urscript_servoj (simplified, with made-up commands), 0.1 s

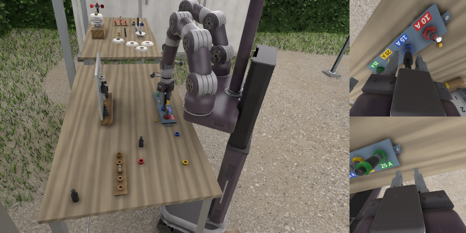R joints 18 27 40 93 1 20 -46, 398 -297 83, 0 1 -100, 47 -89 -1, 34. L joints -46 29 39 92 0 20 -151, 314 -74 81, 0 0 -100, 30 95 0, 47. Torso joints 816. Base. Camera -107 1007 815, 25 -77 -59, -93 -36 8
right: servoj([0.3118, 0.4684, 0.7011, 1.6305, 0.0143, 0.3462, -0.8094])
right: rq_move(164)
left: servoj([-0.8041, 0.5032, 0.6740, 1.6080, -0.0069, 0.3532, -2.6367])
left: rq_move(128)
set_torso([0.816])
set_base([0.000, 0.000, 0.0000])

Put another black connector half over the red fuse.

left: servoj([-0.8046, 0.4333, 0.6514, 1.6471, -0.0058, 0.4066, -2.5156])
set_base([0.000, 0.000, -0.0004])
